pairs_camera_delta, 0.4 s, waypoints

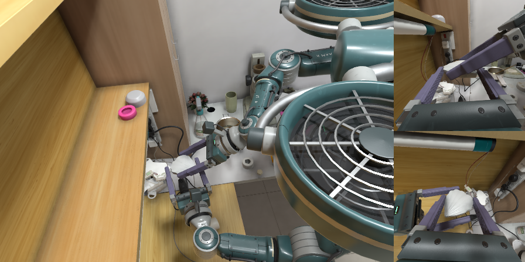R -40 96 706, -78 42 47, 3 -71 70, 66. L -42 105 717, -27 -66 70, 95 -28 11, 80. Camera 852, -12 -70 -70

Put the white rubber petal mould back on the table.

R: position x=+0 y=-13 z=-6 rotation rx=+0.2 ry=+1.0 rz=+1.0 grip=-4 | L: position x=+0 y=+0 z=+0
